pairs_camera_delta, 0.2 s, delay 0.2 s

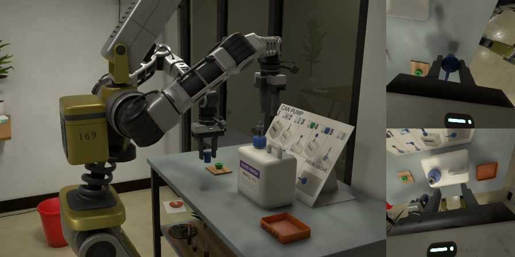R 247 -59 1369, 0 97 25, 45 22 -87, 48. L 53 97 1520, 1 97 26, -92 10 -37, 39. Base. Camera 612, -1 -97 -26

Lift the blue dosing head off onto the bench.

R: position x=-14 y=+6 z=+61 rotation rx=+0.4 ry=+9.7 rz=+2.8 | L: position x=-6 y=+70 z=+20 rotation rx=+0.0 ry=+0.4 rz=+0.2 grip=-10 | base forward=+0 left=+0 turn_left=+0.0
